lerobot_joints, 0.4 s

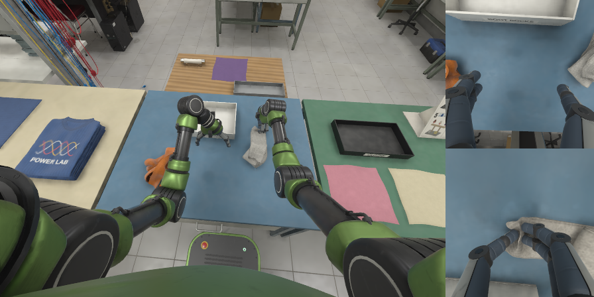R joints -5 34 59 9 -56 166, 726 -150 817, -4 -1 -100, -96 -29 4, 3, tips 0 -10 145, 12 11 146, -12 9 146. L joints -7 18 102 43 -110 114, 541 92 922, 0 0 -100, -4 -100 0, 126, tips 0 72 145, 12 -71 147, -12 -71 146. Torso joints 610. Base. Camera 102 7 1601, 52 5 -85, 9 -100 0
{"right_j1.pos": -5.2, "right_j2.pos": 34.3, "right_j3.pos": 58.7, "right_j4.pos": 8.6, "right_j5.pos": -55.9, "right_j6.pos": 165.8, "right_grip.pos": 3, "right_thumb_x.pos": 0.0, "right_thumb_y.pos": -10.4, "right_thumb_z.pos": 145.3, "right_index_x.pos": 11.5, "right_index_y.pos": 11.0, "right_index_z.pos": 146.0, "right_middle_x.pos": -11.5, "right_middle_y.pos": 9.2, "right_middle_z.pos": 146.1, "left_j1.pos": -7.2, "left_j2.pos": 17.8, "left_j3.pos": 102.4, "left_j4.pos": 42.8, "left_j5.pos": -109.7, "left_j6.pos": 114.1, "left_grip.pos": 100, "left_thumb_x.pos": 0.0, "left_thumb_y.pos": 72.3, "left_thumb_z.pos": 145.4, "left_index_x.pos": 11.5, "left_index_y.pos": -71.4, "left_index_z.pos": 146.9, "left_middle_x.pos": -11.5, "left_middle_y.pos": -70.6, "left_middle_z.pos": 146.5, "t1.pos": 610.2, "forward.pos": 0.0, "left.pos": 0.0, "turn_left.pos": 0.0}

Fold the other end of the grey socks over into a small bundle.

{"right_j1.pos": -5.2, "right_j2.pos": 34.1, "right_j3.pos": 58.6, "right_j4.pos": 8.6, "right_j5.pos": -55.9, "right_j6.pos": 165.8, "right_grip.pos": 0, "right_thumb_x.pos": 0.0, "right_thumb_y.pos": -1.8, "right_thumb_z.pos": 145.2, "right_index_x.pos": 11.5, "right_index_y.pos": 3.8, "right_index_z.pos": 146.5, "right_middle_x.pos": -11.5, "right_middle_y.pos": 3.3, "right_middle_z.pos": 146.7, "left_j1.pos": -7.2, "left_j2.pos": 17.9, "left_j3.pos": 102.3, "left_j4.pos": 42.8, "left_j5.pos": -109.7, "left_j6.pos": 114.1, "left_grip.pos": 100, "left_thumb_x.pos": 0.0, "left_thumb_y.pos": 71.7, "left_thumb_z.pos": 145.3, "left_index_x.pos": 11.5, "left_index_y.pos": -71.3, "left_index_z.pos": 147.0, "left_middle_x.pos": -11.5, "left_middle_y.pos": -71.0, "left_middle_z.pos": 146.4, "t1.pos": 610.0, "forward.pos": 0.0, "left.pos": 0.1, "turn_left.pos": 0.0}
